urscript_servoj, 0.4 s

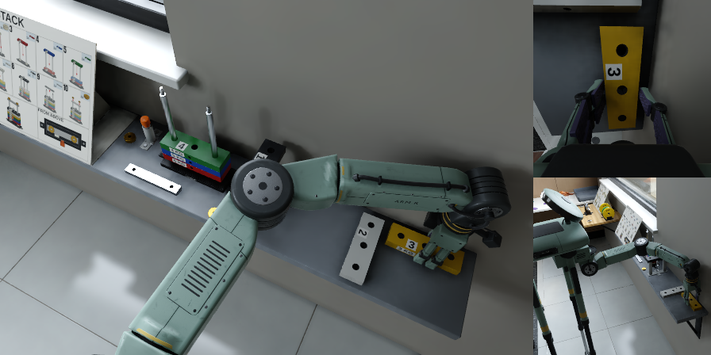R joints 8 101 97 69 -99 -85 -156, 716 -425 26, 8 -1 -100, 98 -16 8, 56. Torso joints 598. Base. Camera 262 -176 806, 54 15 -83, 30 -95 2
servoj([0.1349, 1.7641, 1.7017, 1.1986, -1.7268, -1.4908, -2.7311])
rq_move(136)
set_torso([0.598])
set_base([0.000, 0.000, 0.0000])

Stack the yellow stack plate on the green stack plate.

servoj([0.1362, 1.7633, 1.7035, 1.1979, -1.7264, -1.4899, -2.7403])
rq_move(172)
set_base([0.000, 0.000, 0.0001])
